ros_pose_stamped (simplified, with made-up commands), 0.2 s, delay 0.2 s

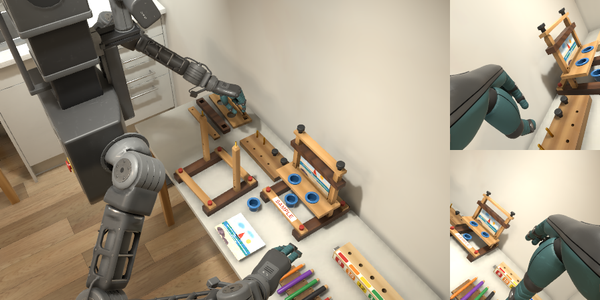R 236 -561 372, 39 14 -91, 86 30 41, 96, tips 15 -12 123, 21 106 124, 4 106 125, -13 107 122. L 568 121 219, 26 -30 -92, -65 65 -40, 10, tips 15 -29 124, 15 -65 125, 6 -43 74, -10 -40 66. Base. Camera -114 -946 1366, 34 59 -73, 85 -53 -3
right_pose: {position: {x: 0.2360, y: -0.5615, z: 0.3719}, orientation: {x: 0.564, y: 0.798, z: 0.172, w: 0.122}}
right_gripper: {position: 0.0960}
right_thumb: {thumb_x: 0.0150, thumb_y: -0.0121, thumb_z: 0.1231}
right_index: {index_x: 0.0211, index_y: 0.1057, index_z: 0.1242}
right_middle: {middle_x: 0.0040, middle_y: 0.1063, middle_z: 0.1253}
right_ring: {ring_x: -0.0125, ring_y: 0.1067, ring_z: 0.1216}
left_pose: {position: {x: 0.5676, y: 0.1214, z: 0.2195}, orientation: {x: -0.373, y: 0.905, z: -0.193, w: 0.065}}
left_gripper: {position: 0.0105}
left_thumb: {thumb_x: 0.0149, thumb_y: -0.0286, thumb_z: 0.1241}
left_index: {index_x: 0.0154, index_y: -0.0650, index_z: 0.1250}
left_middle: {middle_x: 0.0064, middle_y: -0.0432, middle_z: 0.0742}
left_ring: {ring_x: -0.0099, ring_y: -0.0402, ring_z: 0.0660}
base: {forward: 0.0000, left: 0.0000, turn_left: 0.000}

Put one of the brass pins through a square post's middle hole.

right_pose: {position: {x: 0.2360, y: -0.5616, z: 0.3718}, orientation: {x: 0.564, y: 0.798, z: 0.172, w: 0.122}}
right_thumb: {thumb_x: 0.0149, thumb_y: -0.0120, thumb_z: 0.1231}
right_ring: {ring_x: -0.0126, ring_y: 0.1067, ring_z: 0.1216}
left_pose: {position: {x: 0.6063, y: 0.1347, z: 0.1699}, orientation: {x: -0.312, y: 0.934, z: -0.077, w: 0.156}}
left_index: {index_x: 0.0153, index_y: -0.0654, index_z: 0.1250}
left_middle: {middle_x: 0.0063, middle_y: -0.0430, middle_z: 0.0741}
left_ring: {ring_x: -0.0099, ring_y: -0.0402, ring_z: 0.0661}
